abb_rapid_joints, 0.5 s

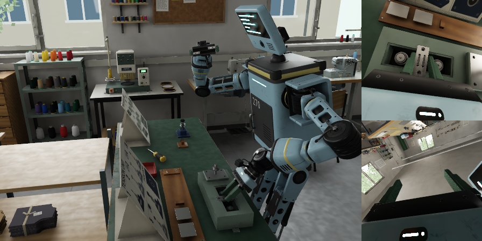R joints 76 33 -24 123 -85 51 13, 367 -47 1433, 20 98 6, -97 19 13, 110. L joints 86 84 -120 134 3 -49 -89, 368 371 920, 71 1 -71, 1 -100 0, 32. Torso joints 512. Base. Camera 701 1369 1619, -14 -93 -34, -99 16 -2
T_ROB_R: MoveAbsJ [75.7,33.0,-24.2,123.3,-85.3,50.6,12.6], vmax, fine, tool0;
T_ROB_R: g_MoveTo 109.8;
T_ROB_L: MoveAbsJ [85.5,84.4,-119.5,134.0,3.0,-49.3,-89.0], vmax, fine, tool0;
T_ROB_L: g_MoveTo 31.6;
Set_torso [512.2];
Set_base [0.0,0.0,0.0];

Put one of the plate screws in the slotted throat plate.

T_ROB_L: MoveAbsJ [85.7,84.3,-119.5,133.9,3.9,-49.2,-89.6], vmax, fine, tool0;
T_ROB_L: g_MoveTo 46.6;
Set_base [0.0,0.2,0.0];
